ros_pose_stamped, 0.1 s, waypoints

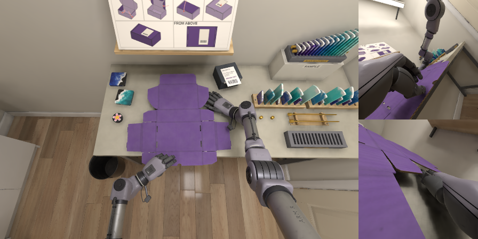R 604 -184 806, 21 34 -92, 69 61 39, 29, tips 55 104 74, 30 143 97, 5 153 102, -20 144 98, -44 122 85. L 309 33 872, 45 -59 -67, -41 53 -74, 17, tips 15 -29 125, 22 -61 125, 5 -61 125, -11 -40 66, -27 -38 60. Base. Head 0 69. Camera 216 0 1661, 36 0 -93, 0 -100 0
right_pose: {position: {x: 0.6042, y: -0.1838, z: 0.8061}, orientation: {x: 0.389, y: 0.898, z: 0.203, w: 0.029}}
right_gripper: {position: 0.0294}
right_thumb: {thumb_x: 0.0552, thumb_y: 0.1036, thumb_z: 0.0744}
right_index: {index_x: 0.0303, index_y: 0.1427, index_z: 0.0966}
right_middle: {middle_x: 0.0050, middle_y: 0.1531, middle_z: 0.1017}
right_ring: {ring_x: -0.0201, ring_y: 0.1444, ring_z: 0.0978}
right_little: {little_x: -0.0442, little_y: 0.1217, little_z: 0.0849}
left_pose: {position: {x: 0.3089, y: 0.0335, z: 0.8721}, orientation: {x: -0.292, y: 0.865, z: -0.386, w: 0.128}}
left_gripper: {position: 0.0169}
left_thumb: {thumb_x: 0.0154, thumb_y: -0.0289, thumb_z: 0.1251}
left_index: {index_x: 0.0217, index_y: -0.0609, index_z: 0.1252}
left_middle: {middle_x: 0.0050, middle_y: -0.0607, middle_z: 0.1251}
left_ring: {ring_x: -0.0113, ring_y: -0.0399, ring_z: 0.0662}
left_little: {little_x: -0.0270, little_y: -0.0376, little_z: 0.0595}
base: {forward: 0.0000, left: 0.0000, turn_left: 0.000}
head: {pan: -0.001, tilt: 1.201}

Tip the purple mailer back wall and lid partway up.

right_pose: {position: {x: 0.6047, y: -0.1839, z: 0.8062}, orientation: {x: 0.389, y: 0.898, z: 0.203, w: 0.029}}
right_gripper: {position: 0.0295}
right_thumb: {thumb_x: 0.0553, thumb_y: 0.1035, thumb_z: 0.0743}
right_index: {index_x: 0.0304, index_y: 0.1428, index_z: 0.0966}
right_middle: {middle_x: 0.0050, middle_y: 0.1531, middle_z: 0.1016}
right_ring: {ring_x: -0.0201, ring_y: 0.1445, ring_z: 0.0977}
right_little: {little_x: -0.0441, little_y: 0.1217, little_z: 0.0849}
left_pose: {position: {x: 0.3141, y: 0.0335, z: 0.8808}, orientation: {x: -0.291, y: 0.867, z: -0.383, w: 0.127}}
left_gripper: {position: 0.0213}
left_thumb: {thumb_x: 0.0130, thumb_y: -0.0250, thumb_z: 0.1259}
left_index: {index_x: 0.0216, index_y: -0.0609, index_z: 0.1248}
left_middle: {middle_x: 0.0050, middle_y: -0.0606, middle_z: 0.1250}
left_ring: {ring_x: -0.0113, ring_y: -0.0399, ring_z: 0.0664}
left_little: {little_x: -0.0270, little_y: -0.0376, little_z: 0.0588}
base: {forward: 0.0003, left: -0.0004, turn_left: 0.001}
head: {pan: 0.005, tilt: 1.200}
